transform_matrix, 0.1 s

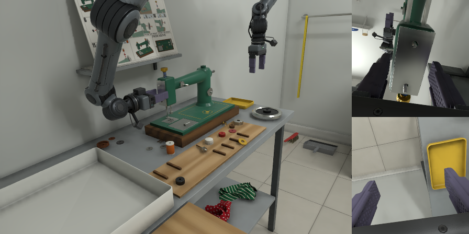R 158 -365 181, 0 0 -100, 0 100 0, 94. L 281 220 179, 0 -100 0, 100 0 0, 56. Base. Camera -430 854 449, 66 -66 -36, -73 -68 -7
right matrix: -1.000 -0.001 -0.002 0.158 -0.001 1.000 0.002 -0.365 0.002 0.002 -1.000 0.181; gripper: 0.094
left matrix: 0.004 1.000 0.002 0.281 0.001 0.002 -1.000 0.220 -1.000 0.004 -0.001 0.179; gripper: 0.056
base: 0.000 0.000 0.000

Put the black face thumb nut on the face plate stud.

right matrix: -1.000 -0.001 -0.002 0.159 -0.001 1.000 0.002 -0.365 0.002 0.002 -1.000 0.181
left matrix: 0.003 1.000 0.003 0.271 0.003 0.003 -1.000 0.244 -1.000 0.003 -0.003 0.180
